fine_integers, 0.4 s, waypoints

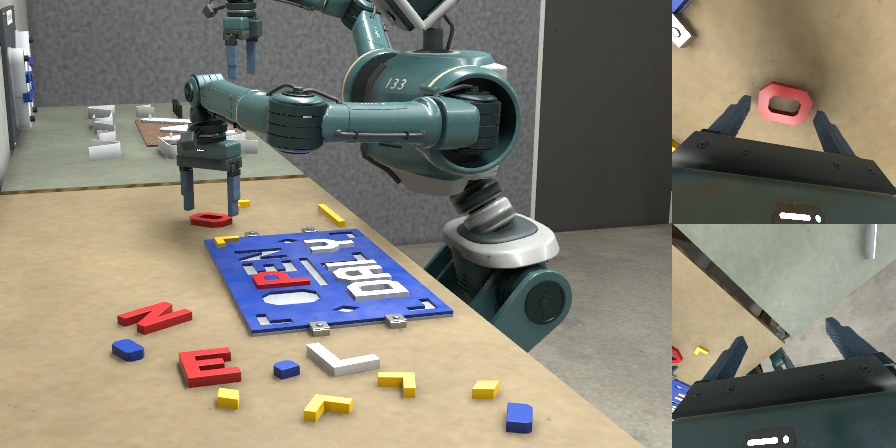R 301 -474 230, 0 0 -100, -51 -86 0, 110. L 449 -8 31, 0 0 -100, 71 -71 0, 88. Base. Camera 683 1656 422, -26 -93 -25, -96 27 0
30080,-47401,22990,30290,-8244,10,11000,44935,-821,3134,-29009,-12043,-5,8795,0,0,0

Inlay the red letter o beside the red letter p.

30104,-47333,23002,30288,-8243,7,11000,44971,-783,1964,-29036,-12160,-28,8795,21,-25,0
